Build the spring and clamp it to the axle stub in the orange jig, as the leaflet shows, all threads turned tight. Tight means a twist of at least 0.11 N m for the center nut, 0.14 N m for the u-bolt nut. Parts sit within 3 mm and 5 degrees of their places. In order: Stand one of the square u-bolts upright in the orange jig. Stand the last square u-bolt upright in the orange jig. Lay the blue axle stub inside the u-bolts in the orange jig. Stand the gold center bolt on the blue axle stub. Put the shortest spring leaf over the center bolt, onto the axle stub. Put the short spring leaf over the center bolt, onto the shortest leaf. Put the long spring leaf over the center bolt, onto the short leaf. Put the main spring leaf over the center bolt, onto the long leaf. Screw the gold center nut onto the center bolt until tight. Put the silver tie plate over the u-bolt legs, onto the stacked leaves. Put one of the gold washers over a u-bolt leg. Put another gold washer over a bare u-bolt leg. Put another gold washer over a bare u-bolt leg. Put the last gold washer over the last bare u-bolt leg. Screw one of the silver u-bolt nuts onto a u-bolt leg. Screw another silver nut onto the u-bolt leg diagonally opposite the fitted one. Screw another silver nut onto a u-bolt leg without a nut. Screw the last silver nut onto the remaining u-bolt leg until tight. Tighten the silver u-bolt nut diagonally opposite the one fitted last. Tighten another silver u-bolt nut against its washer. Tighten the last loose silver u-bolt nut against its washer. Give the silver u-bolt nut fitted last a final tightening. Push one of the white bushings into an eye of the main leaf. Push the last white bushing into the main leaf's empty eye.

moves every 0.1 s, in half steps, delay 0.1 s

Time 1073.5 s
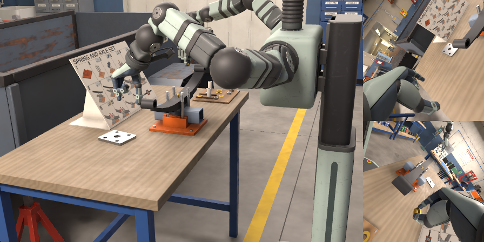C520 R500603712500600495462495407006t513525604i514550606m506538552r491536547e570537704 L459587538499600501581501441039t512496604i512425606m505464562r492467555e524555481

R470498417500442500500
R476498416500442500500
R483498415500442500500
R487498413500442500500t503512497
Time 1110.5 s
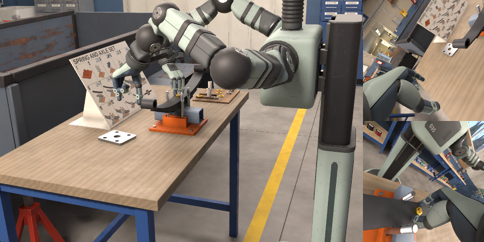C520 R492617642502600496548495413014t512521604i513558605m505536562r492534555e538535672 L459587538498600501581502441039t512496604i512425606m505464562r492467555e524555481

hold
Rt500499500
R503500502500492500500t500503500i500497500
R503500502500472500500t500505500i500495500
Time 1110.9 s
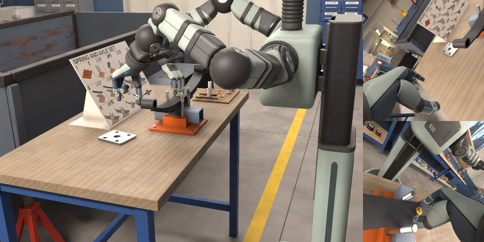C520 R492617642503600496549496413014t513521604i513558605m505536562r492534555e538536672 L459587538499600501581502441039t512496604i512425606m505464562r492467555e524555481

R502502501500464500500i500495500
R502502501499478502500t499504500i500494500
Rt499504500i500494500
R504502500500502500500t499504500i500499500
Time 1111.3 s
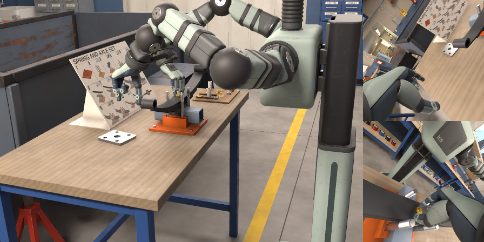C520 R492617642503600497564496423007t514525604i513553606m505536562r492534555e535538669 L458588538499600501581502441039t512496604i512425606m505464562r492467555e524555481

R503502499500508500500t499503500i500500499
R503502499498514499500t500506498i501491497m500500499
R503502499498536499500t501513496i503483495m500500497r500500498
R503502499500572500500t502518493i504478492
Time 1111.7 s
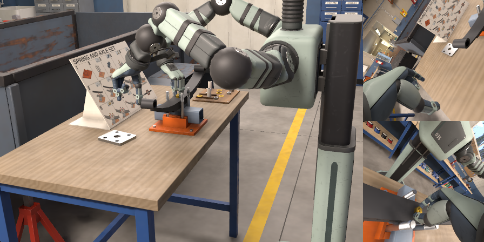C520 R492617642503600497560496420006t513526605i513553606m505536563r492534555e536537670 L459587538499600501581502441039t512496604i512425606m505464562r492467555e524555481

R503502502500600500500i503480492m500500497r500500497
R503502502498610499500t503518493m500500497
R503502502497612501500r500500498e562462544
R502502501500612500500m500500497r500500498
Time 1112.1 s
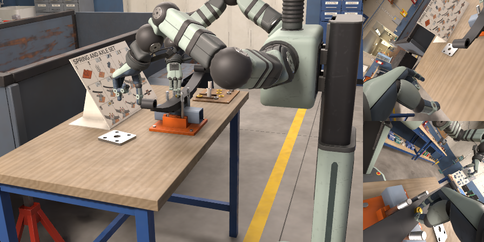C520 R492617642501600496491496400004t511527604i513551606m505537558r492534552e546529678 L459587538499600501581502441039t512496604i512425606m505464562r492467555e524555481

R502500501500612500500
R502500501500612500500t505518494m500500497r500500498
R502500501500610500500
R502500501500606500500t505518494m501500498r500500498
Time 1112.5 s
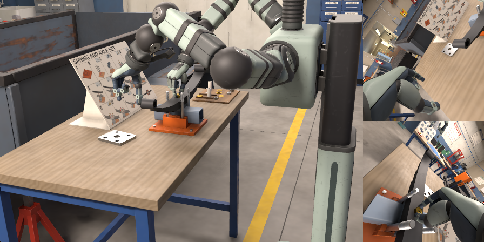C520 R492617642499600497428497431004t511527604i513550606m505537556r492534550e556521681 L459587538499600501581501441039t512496604i512425606m505464562r492467555e524555481

R503502499500606500500e485476438
R503502499500606500500t506518494m500501498r500501498e467496443
R502502501499606502500e449514439
R502502501500608500500e441516410
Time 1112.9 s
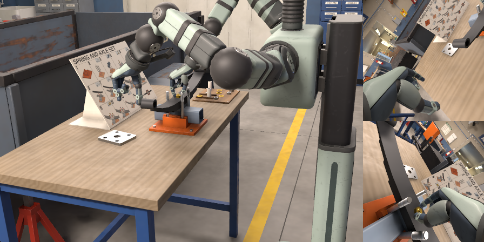C520 R492617642498600500401498511005t512527604i513550605m506537553r492534548e554515669 L459587538499600501581502441039t512496604i512425606m505464562r492467555e524555481

R503502499500610500500
R501500498502612501500i503482493r500501499
R501500498502600501500
R501500498500558500500
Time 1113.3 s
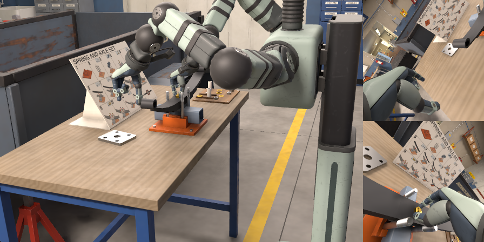C520 R492617643499600503438497578005t513526604i515550606m505538553r492535547e544519649 L459588538499600501581502441039t512496604i512425606m505464562r492467555e524555481

R501502498497520501500
hold
Rt506519493
R501500498t504513496i499487495
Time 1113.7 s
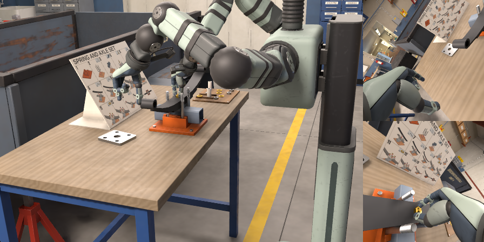C520 R492617643499600503451497587005t512527604i517550606m505538553r492536547e542521643 L459587538498600500581502441039t512496604i512425606m505464562r492467555e524555481

R500500500t501503499i499497499
R500498500500496500500t500499500i501500500
R502496501500492500500i501500500
R502494501500478500500t501499500i501501500
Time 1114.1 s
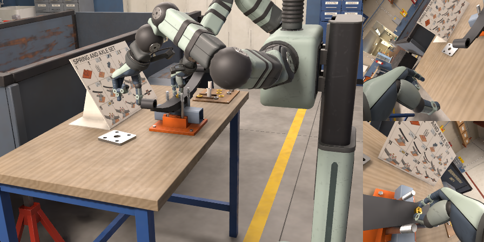C520 R492617643499600503450497587006t511525604i515551606m505538553r492536547e542521643 L458588538499600501581501441039t512496604i512425606m505464562r492467555e524555481

R502492501500438500500
R503492502500402500500t501497500i501504500e538474593
R506494502500390500500t500494500i499506500m500499504r500499503e545484619
R505498503499390502500t500496500i498506499m500500505r500498505e553486603
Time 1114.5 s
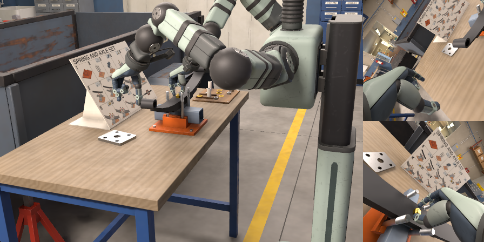C520 R492615642498600502414497550010t512523604i517554606m505538553r492536547e547517653 L459588538499600501581502441039t512496604i512425606m505464562r492467555e524555481

R503500502499392502500i497503499m500500506r500498506e554484571
R503496499500392500500m500500505r500499505e542492553
R501496498500390500500i498500500m500500504r500500504
R500496500499388502500m500499503
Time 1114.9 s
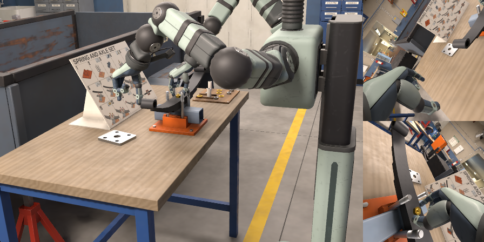C520 R492616642498600500401498484015t512520604i514558605m505537559r492534553e557514670 L459587538499600501581502441039t512496604i512425606m505464562r492467555e524555481

R501500506499386502500m500500502
R501500506500382500500r500500501
R503500502500380500500m500500501
R503502499500380500500
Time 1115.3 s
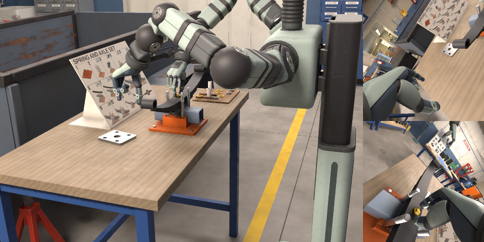C520 R492615642499600496455497411015t512520604i513558605m505537562r492534555e556522682 L459587538499600500581501441039t512496604i512425606m505464562r492467555e524555481

R504504500500382500500
R504508500500384500500
R504506500500412500500
R503504502500454500500
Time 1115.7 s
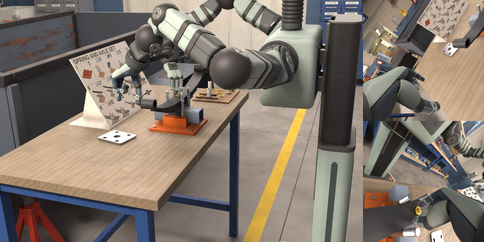C520 R492616642502600496528496404015t512520604i513558605m505536562r492534555e542532676 L458588538499600501581502441039t512496604i512425606m505464562r492467555e524555481

R505500503500484500500
hold
Rt501500500
R502500501500500500500
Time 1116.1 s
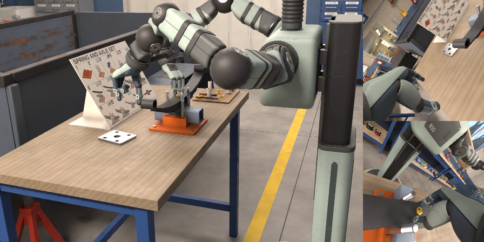C520 R492617642502600496548495412014t512520604i513558605m505536562r492534555e538535673 L459587538499600501581502441039t512496604i512425606m505464562r492467555e524555481

hold
hold
R503500499500476500500
R503502499500456500500t500503500i500496500
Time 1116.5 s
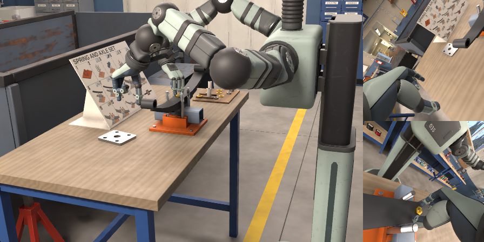C520 R492617642503600496549495413014t513520604i513558605m505536562r492534555e538536672 L459587538499600501581502441039t512496604i512425606m505464562r492467555e524555481

R501502498500468500500t500504500i500495500
R503502499500488500500i500495500
R504502500500500500500t499504500i500495500
R504502500500504500500i500495500
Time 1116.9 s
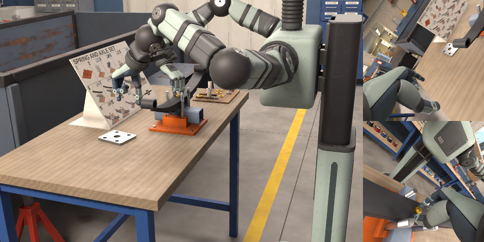C520 R492617642503600497565496425010t514523604i513554605m505536562r492534555e535538669 L458588538499600501581501441039t512496604i512425606m505464562r492467555e524555481

R504502500498510499500t499504500i500496500
R503502502498524499500t500504500i500500499
R503502502500560500500t500503500
R503502502500596500500t501506498i502491497m500500499r500500499
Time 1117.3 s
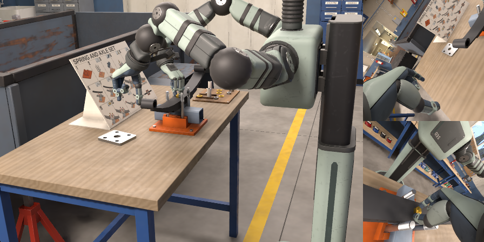C520 R492617642503600496555496417007t512525605i513553606m505536562r492534555e536537670 L458588538499600501581502441039t512496604i512425606m505464562r492467555e524555481

R506502502498614499500t503512496i503483495m500500497r500500498
R506502502498618499500t504517494i503478492
R506502502498618499500i503481493m500500497r500500497
R509502501498618499500t507517494m500500497e555460521
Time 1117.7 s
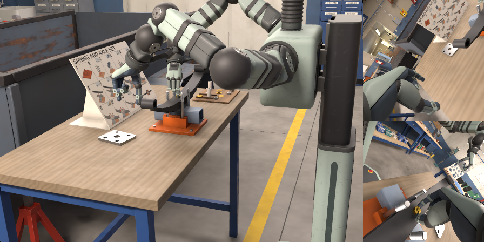C520 R491617642500600496478496403003t508527603i521548605m505537560r492534554e548528679 L458588538499600501581501441039t512496604i512425606m505464562r492467555e524555481

R512500500501618498500t507515495r500500498e544460502
R511498502501618498500m500500497r500500498e526458471
R510500499500616500500e505458441
R508500498500608500500m500500497r500500498e490474441
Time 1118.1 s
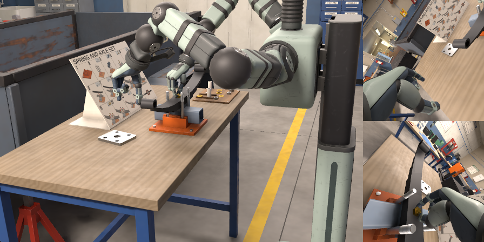C520 R491617642498600498412498452000t504533601i519547605m505537557r492534551e557519679 L458587538499600501581501441039t512496604i512425606m505464562r492467555e524555481

R508502498499570502500i498484493r500500498e486494467
R507502500499528502500
Rm500501498r500501498
R509502501
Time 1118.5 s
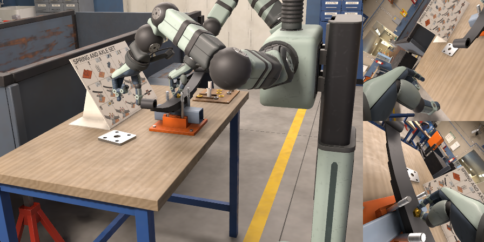C520 R491617642497600500400497491000t503536600i516546605m505537554r492534549e556515671 L458588538499600501581501441039t512496604i512425606m505464562r492467555e524555481

Rt510507499
R509500501t509503500i500489495m500500502r500500501
R509496501t507493503i499501499m500499506r500499505
R509494501t506486504i498511501m500500507
